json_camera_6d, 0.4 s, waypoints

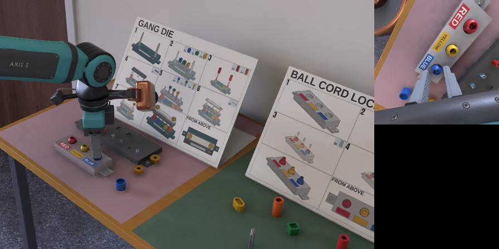R -216 58 1352, -3 84 54, -10 -54 84, 26. Camera 837, 3 -84 -54
{"arm": {"position": [-0.216, 0.058, 1.352], "rotation": [-0.994, 0.029, -0.106, -0.105, -0.539, 0.836], "gripper": 0.026}}

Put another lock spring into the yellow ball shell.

{"arm": {"position": [-0.187, 0.031, 1.384], "rotation": [-0.995, -0.078, 0.059, 0.091, -0.533, 0.841], "gripper": 0.022}}
